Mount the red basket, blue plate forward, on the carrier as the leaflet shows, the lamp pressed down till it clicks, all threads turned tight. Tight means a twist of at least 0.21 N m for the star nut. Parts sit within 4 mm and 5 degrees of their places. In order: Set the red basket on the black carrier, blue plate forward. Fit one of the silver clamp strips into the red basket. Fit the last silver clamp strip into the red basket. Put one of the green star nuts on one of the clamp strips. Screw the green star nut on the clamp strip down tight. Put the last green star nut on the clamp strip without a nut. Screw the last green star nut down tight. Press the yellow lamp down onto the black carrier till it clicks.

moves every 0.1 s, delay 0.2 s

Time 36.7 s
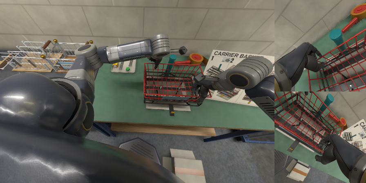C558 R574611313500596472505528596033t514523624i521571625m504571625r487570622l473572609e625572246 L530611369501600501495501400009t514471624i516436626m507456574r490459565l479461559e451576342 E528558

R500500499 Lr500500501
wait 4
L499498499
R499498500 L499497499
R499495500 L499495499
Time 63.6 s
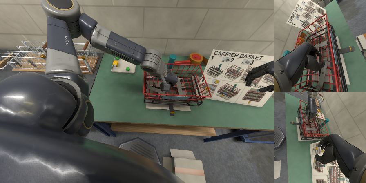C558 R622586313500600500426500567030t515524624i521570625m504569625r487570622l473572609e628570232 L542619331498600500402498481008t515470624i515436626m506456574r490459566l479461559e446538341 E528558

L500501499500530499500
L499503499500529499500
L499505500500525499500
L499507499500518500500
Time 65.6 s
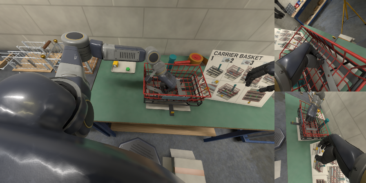C558 R622586313500600500426500567030t515524624i521570625m504569625r487570622l473572609e628570232 L543628332500600500409500541000t515462625i517448626m506456574r490459566l479461559e443564343 E528558

L503498498t504468484m500500497r500500497
L507496496t504467484i506529484m500500497r500500497l501499498e509496502
L509493496t504469485m500500497l501499498e511492503
L509491497500499500500t505468484m500500497r500500497l500499498e511493503
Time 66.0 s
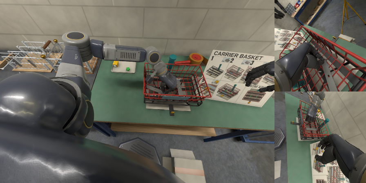C558 R622587313500600500426500567030t515524624i521570625m504569625r487570622l473572609e628571232 L544628331500600500409500541000t514461624i517450625m506456570r490459562l479460556e445564343 E528558

L507490500500497500500
L504490502500495499500t507468484m500500497r500500497l500500498
L502491504500490499500
L501491506500486499500m500500497r499499498l500499498
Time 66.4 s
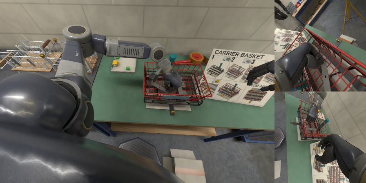C558 R622585313500600500426500567030t515524624i521570625m504569625r487570622l473572609e628569232 L548622331501600500407501537000t513461624i517450625m506456567r491460559l479459554e447558344 E528558

L501491508499484498500
L501492508499482498500
L501494510500481499500t509468484m500499498r500499499l500500499e501478499
L501495510500482500500e505475499
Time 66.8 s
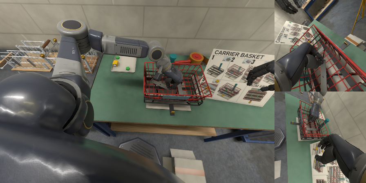C558 R622585313500600500426500567030t515524624i521570625m504569625r487570622l473572609e628569232 L549618335503600499401503513000t512461624i517450625m506456564r490459557l478458552e446553344 E528558

L501496509500482500500
L501497509500481500500
L501497510500481500500
L499498510500482500500
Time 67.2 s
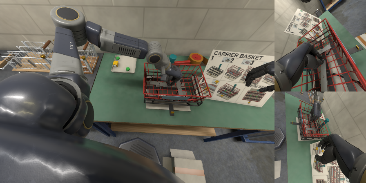C558 R622586313500600500426500567030t515524624i521570625m504569625r487570622l473572609e628570232 L550618339503600500401503485000t513461624i517450625m506455563r490458556l478459551e448543343 E528558

L498499510500482500500
L498499510500481500500
L498499510500481500500e507498501
L497499510500481500500e508499501
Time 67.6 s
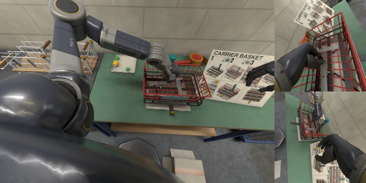C558 R622586313500600500426500567030t515524624i521570625m504569625r487570622l473572609e628570232 L550618344503600501409503458000t513461624i517450625m506455563r490458556l478459551e450540343 E528558

L496499509500481500500t510467483i506528485r500499499e509500501
L496499508500482500500e509501501
L496499508500482500500e510502501
L495500509500481500500e511501501
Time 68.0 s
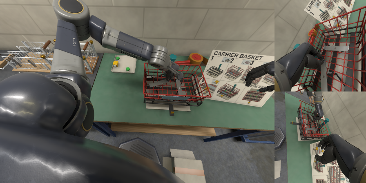C558 R622586313500600500426500567030t515524624i521570625m504569625r487570622l473572609e628570232 L548618349503600501425503434000t513461624i517450625m506455563r490457556l478459551e453540343 E528558

L494500508500481500500
L493499507500482501500
L493499505500482501500
L493499504501482500500
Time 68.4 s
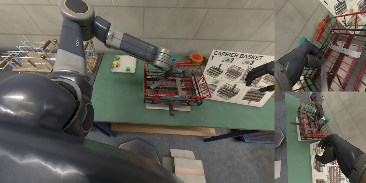C558 R622586313500600500426500567030t515524624i521570625m504569625r487570622l473572609e628570232 L546618353502600502447503416000t513461624i517450625m506455563r490457556l478459551e457540343 E528558

L493500504501482500500e514500500
L493500503501482500500
L492500502502482500500
L491500500504483499500t511468484
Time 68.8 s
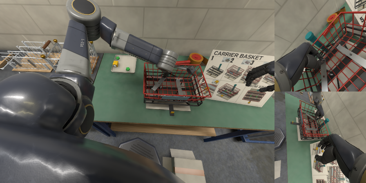C558 R622586313500600500426500567030t515524624i521570625m504569625r487570622l473572609e628570232 L544618355502600504472504404000t513461624i517450625m506455563r490457556l478459551e462541344 E528558

L491501500504485499500
L492501499503487500500e511502500
L494501499502491500500e510500499
L496500500502494500500
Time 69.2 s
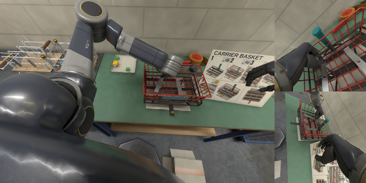C558 R622586313500600500426500567030t515524624i521570625m504569625r487570622l473572609e628570232 L540619355501600509496510401000t514461624i517450625m506455563r490457556l478459551e467542344 E528558

hold
L498499499i506527485
hold
hold
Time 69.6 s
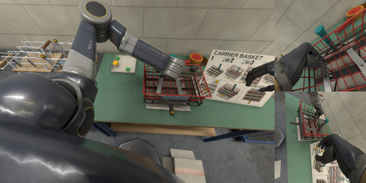C558 R622586313500600500426500567030t515524624i521570625m504569625r487570622l473572609e628570232 L539619356501599511501511401000t515461624i517450625m506455563r490457556l478459551e469542343 E528558

L499500500499499500500
L499501500499497499500
L499501500499496499500
L499501500499495499500
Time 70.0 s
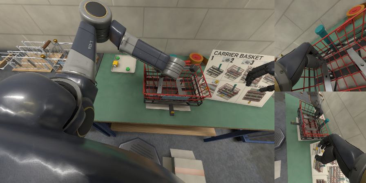C558 R622586313500600500426500567030t515524624i521570625m504569625r487570622l473572609e628570232 L539619356501599511503511401000t515461624i517450625m506455563r490457556l478459551e469543344 E528558

L498502500499494499500
L498502500499493499500
L499502500499493499500
L499501500500495500500
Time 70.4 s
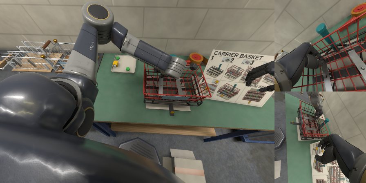C558 R622586313500600500426500567030t515524624i521570625m504569625r487570622l473572609e628570232 L539620356502600509512509401000t515461624i517450625m506455563r490457556l478459551e471544344 E528558

L499500500500497500500
L499500500499498500500
hold
Lt510467483i506527486
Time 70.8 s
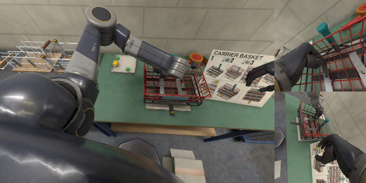C558 R622586313500600500426500567030t515524624i521570625m504569625r487570622l473572609e628570232 L539621356501600509518508402000t515461624i517450625m506455563r490457556l478459551e472546344 E528558

L498501499
L498503499
L499504500
L499504500500499499500
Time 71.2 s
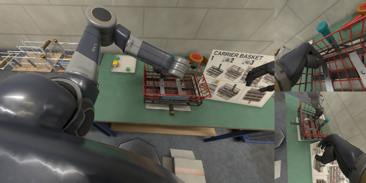C558 R622586313500600500426500567030t515524624i521570625m504569625r487570622l473572609e628570232 L539622356501600508518508402000t515461624i517449625m506455563r490457556l478459551e472546344 E528558

L499503499e501499500
L499503499500500500500
L499509500
L499516502
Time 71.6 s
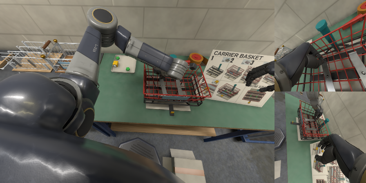C558 R622586313500600500426500567030t515524624i521570625m504569625r487570622l473572609e628570232 L539623356501600509519508402000t516460624i517449626m506455563r490457556l478459551e473547344 E528558

L499511502
L498504500t507470484i506530484
hold
hold
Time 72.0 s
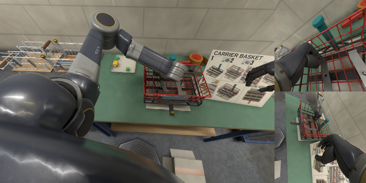C558 R622586313500600500426500567030t515524624i521570625m504569625r487570622l473572609e628570232 L539628357501600508519508402000t516458623i516447626m506455563r490457556l478459551e473549344 E528558

L498500500501498500500
L497500500501497500500t507472486
L497500500500496500500
L497500500500496500500
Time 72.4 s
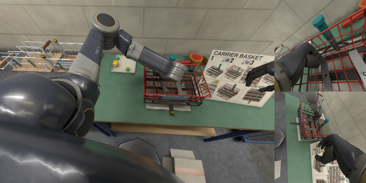C558 R622586313500600500426500567030t515524624i521570625m504569625r487570622l473572609e628570232 L539628357501600509521508403000t517457623i517446626m506455563r490457556l478459551e474550344 E528558

hold
hold
L498496499
L498491499
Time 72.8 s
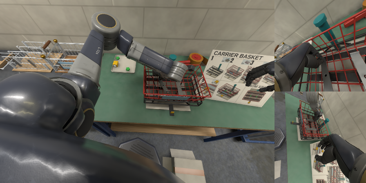C558 R622586313500600500426500567030t515524624i521570625m504569625r487570622l473572609e628570232 L539628357501600508524508403000t517457623i517446626m506455563r490457556l478459551e474550344 E528558

L499488500e500492499
L499487500t506472486i507533483e499491499
L499488499e499493499
L499490499t504470485i506531484
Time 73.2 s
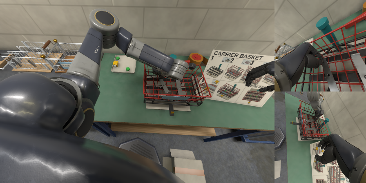C558 R622586313500600500426500567030t515524624i521570625m504569625r487570622l473572609e628570232 L538623357500600509524508403000t518459624i517448626m506455563r490457556l478459551e474547344 E528558

L499494499
hold
hold
hold
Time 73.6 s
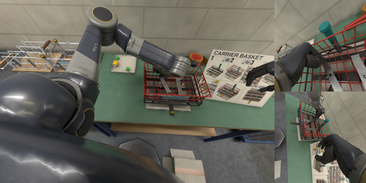C558 R622586313500600500426500567030t515524624i521570625m504569625r487570622l473572609e628570232 L538621357500600509524508403000t517460624i517448626m506455563r490457556l478459551e473545344 E528558

L499499499501501499500
L499499499501503499500
L499499499501506500500
L499499499501508500500
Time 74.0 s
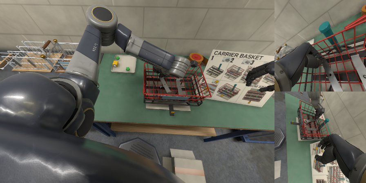C558 R622586313500600500426500567030t515524624i521570625m504569625r487570622l473572609e628570232 L538621357501600510522509403000t517460624i517448626m506455563r490457556l478459551e472545344 E528558

L499499498501509500500
L499499498502510499500
L499499498502511499500t503469484
L499499498502511499500e491495500
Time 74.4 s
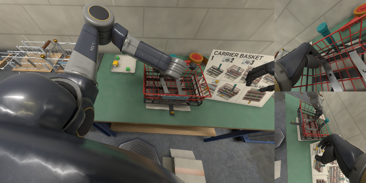C558 R622586313500600500426500567030t515524624i521570625m504569625r487570622l473572609e628570232 L539620356503599512509511401000t517460624i517448626m506455563r490457556l478459551e469544344 E528558

L499499498502511500500
L499499498502510500500
L499499499501509499500
L500499499501507499500
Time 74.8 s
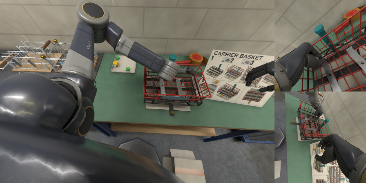C558 R622586313500600500426500567030t515524624i521570625m504569625r487570622l473572609e628570232 L539621356505599514492514401000t517460624i517448626m506455563r490457556l478459551e465543344 E528558

L499499499501505500500
L499499499500503500500
hold
L499499499
